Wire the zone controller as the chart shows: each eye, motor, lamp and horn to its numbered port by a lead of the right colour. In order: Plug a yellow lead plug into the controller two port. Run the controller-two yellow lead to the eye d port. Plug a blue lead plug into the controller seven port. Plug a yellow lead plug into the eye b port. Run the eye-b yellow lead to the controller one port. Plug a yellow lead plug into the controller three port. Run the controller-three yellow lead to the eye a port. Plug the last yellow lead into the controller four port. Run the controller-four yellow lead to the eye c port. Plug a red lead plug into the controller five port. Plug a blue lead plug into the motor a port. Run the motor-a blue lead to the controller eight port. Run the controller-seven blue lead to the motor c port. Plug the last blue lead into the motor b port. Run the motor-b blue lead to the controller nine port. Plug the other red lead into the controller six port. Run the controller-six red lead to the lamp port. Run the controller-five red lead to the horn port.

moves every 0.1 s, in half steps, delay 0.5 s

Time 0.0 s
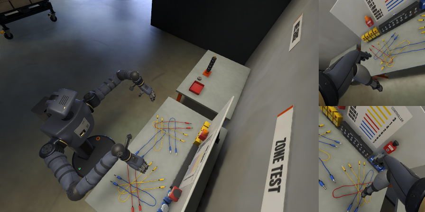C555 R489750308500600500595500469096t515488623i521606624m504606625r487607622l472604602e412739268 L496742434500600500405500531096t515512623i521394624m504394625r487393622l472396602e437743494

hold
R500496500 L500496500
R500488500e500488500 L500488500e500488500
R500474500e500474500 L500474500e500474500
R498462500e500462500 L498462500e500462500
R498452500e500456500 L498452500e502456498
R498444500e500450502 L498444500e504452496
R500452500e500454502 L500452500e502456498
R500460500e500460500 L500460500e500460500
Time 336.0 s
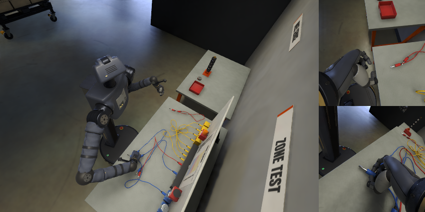C555 R475828338485599505529500596003t518533606i518559608m506544568r490540560l479540555e417740286 L537793486530579447466457417014t517473607i517433608m506456574r490460566l479461559e447790496

R508460497499514501500i501494497r500501499l500501499
R517452492497526503500
R523448489497536506500
R530448484499548507500
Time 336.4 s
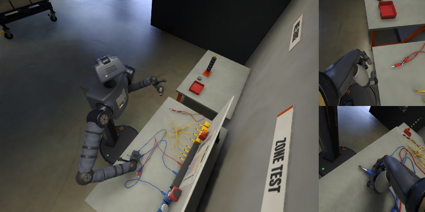C555 R475828338485599505529500596003t518533606i518559608m506544565r490541557l478541552e417740286 L537793486530579447466457417014t517473607i517433608m506456574r490460566l479461559e447790496

R535450482497556508500
R537450480497560508500
R537450483499560510500
R537450483501560510500
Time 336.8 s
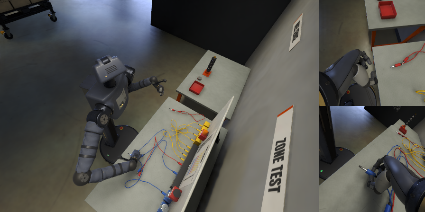C555 R477820337484599505539501592003t518533606i518559608m506545563r490542556l478542551e414735285 L537793486530579447466457417014t517473607i517433608m506456574r490460566l479461559e447790496

R538454482501562510500i501493497r499501499
R537462480501562510500i501494497
R537472483501560510500i501493497
R537484483504560510500t501505498i502492496
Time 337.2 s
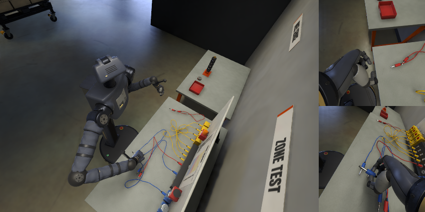C555 R484809334481598510571506570003t518533606i518559608m506545563r490542556l478542551e411727283 L537793486530579447466457417014t517473607i517433608m506456574r490460566l479461559e447790496

R537492483506562508500t500504498i501493496
R538496482506562508500i501494497e516510499
R537498483507562507500t501504498
R537500483507560507500
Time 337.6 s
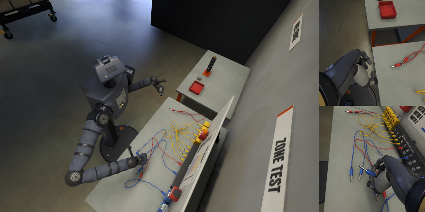C555 R492799330481596519594512533003t518533606i518559608m506545563r490543556l478542551e410723283 L537793486530579447466457417014t517473607i517433608m506456574r490460566l479461559e447790496

R535502484507560507500
R537500483508562506500
R537500483508562503500t500504498
R537500483508560503500t500505497i501492496
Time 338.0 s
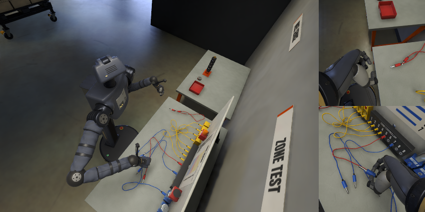C555 R500797327485594531598519490003t517533606i518559608m506545563r489543556l478542551e412725283 L537793486530579447466457417014t517473607i517433608m506456574r490460566l479461559e447790496

R535500484510560501500t500504498i501494497
R537500486510560501500
R537504486510560501500
R537512486510560501500
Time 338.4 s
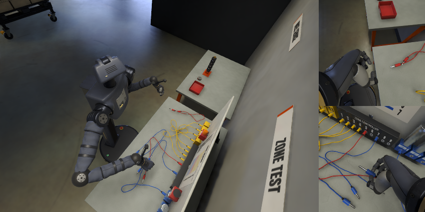C555 R508797323497592540583525450003t518533606i518559608m506545563r489543556l478542551e417730283 L537793486530579447466457417014t517473607i517433608m506456574r490460566l479461559e447790496

R537520486508560503500
R534528489508560506500e552542524
R535534490508560508500e555540527
R535538490508560508500e557542531
